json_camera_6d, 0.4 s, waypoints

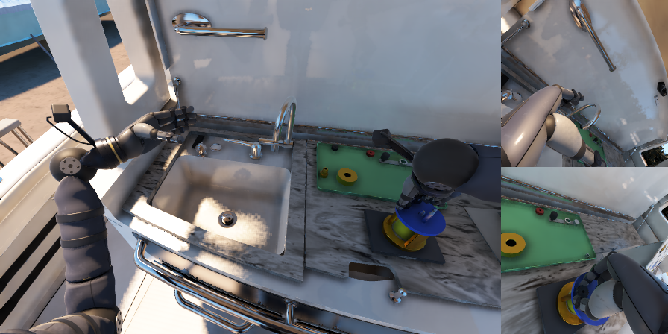R 354 81 513, -1 69 72, 83 -39 39, 7, tips 16 32 124, 15 62 126, 6 45 63, -10 42 56, -22 42 51. L -145 -94 491, 100 -6 -4, 1 66 -75, 96, tips 15 12 123, 21 -106 124, 4 -106 125, -13 -107 122, -28 -104 102. Base. Camera 543, 0 -70 -72
{"right": {"position": [0.354, 0.081, 0.513], "rotation": [-0.556, -0.603, 0.573, 0.831, -0.395, 0.391], "gripper": 0.007, "thumb": [0.016, 0.032, 0.124], "index": [0.015, 0.062, 0.126], "middle": [0.006, 0.045, 0.063], "ring": [-0.010, 0.042, 0.056], "little": [-0.022, 0.042, 0.051]}, "left": {"position": [-0.145, -0.094, 0.491], "rotation": [-0.072, -0.747, -0.661, 0.013, 0.662, -0.749], "gripper": 0.096, "thumb": [0.015, 0.012, 0.123], "index": [0.021, -0.106, 0.124], "middle": [0.004, -0.106, 0.125], "ring": [-0.013, -0.107, 0.122], "little": [-0.028, -0.104, 0.102]}, "base": [0.000, 0.000, 0.000]}

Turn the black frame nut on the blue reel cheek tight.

{"right": {"position": [0.355, 0.083, 0.511], "rotation": [0.160, -0.706, 0.690, 0.987, 0.115, -0.110], "gripper": 0.000, "thumb": [0.017, 0.046, 0.120], "index": [0.018, 0.047, 0.121], "middle": [0.006, 0.045, 0.063], "ring": [-0.010, 0.043, 0.055], "little": [-0.021, 0.041, 0.051]}, "left": {"position": [-0.144, -0.093, 0.490], "rotation": [-0.072, -0.745, -0.663, 0.021, 0.664, -0.748], "gripper": 0.096, "thumb": [0.015, 0.012, 0.123], "index": [0.021, -0.106, 0.124], "middle": [0.004, -0.106, 0.125], "ring": [-0.013, -0.107, 0.122], "little": [-0.028, -0.104, 0.102]}, "base": [0.000, 0.000, 0.000]}
